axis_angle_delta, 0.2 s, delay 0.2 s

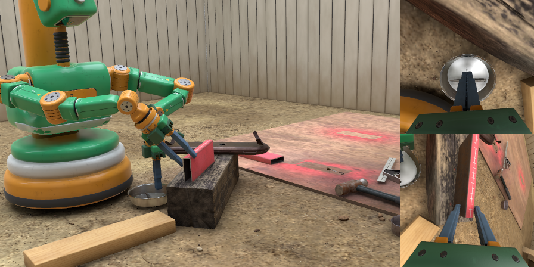R 472 166 187, 22 63 -75, 67 46 58, 34. L 277 183 57, -1 1 -100, 97 -25 -2, 1. Camera 1535 -560 537, -79 58 -21, 60 80 -5

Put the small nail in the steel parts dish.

right position: 0.1 0.1 -0.1; rotation: 0.34 -0.94 -0.02 0.4; gripper: 3.2
left position: 0.0 0.0 -2.8; rotation: -0.45 -0.67 -0.59 0.9; gripper: 1.3
